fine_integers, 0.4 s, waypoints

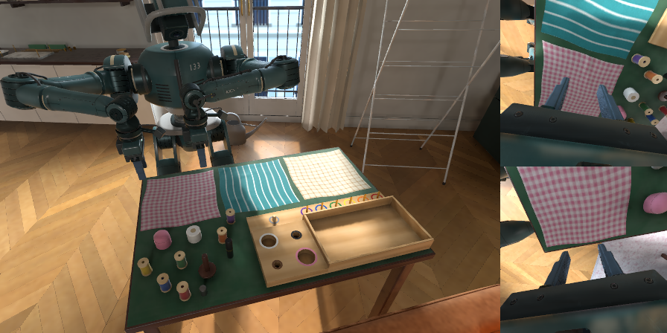R 406 -154 139, 0 0 -100, 100 3 0, 50. L 407 33 150, 1 0 -100, 100 3 1, 51. Base. Camera 1154 31 666, -78 17 -61, 23 97 -3
40561,-15438,13885,21876,22536,-45,5001,40738,3299,15021,21774,22482,79,5051,0,0,0

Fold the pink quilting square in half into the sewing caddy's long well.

40490,-15535,1365,22170,22248,-45,5001,40945,2767,1749,22126,22255,48,5051,2,-9,0
